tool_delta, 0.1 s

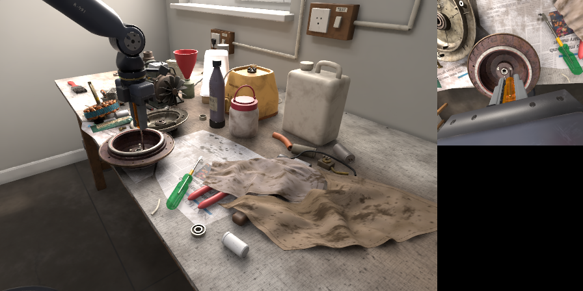R -220 335 717, 0 100 0, 76 0 -65, 19. Base. Camera 461, 0 49 87, 100 0 0

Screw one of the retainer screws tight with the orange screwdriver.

R500500502500500500481 B500500500
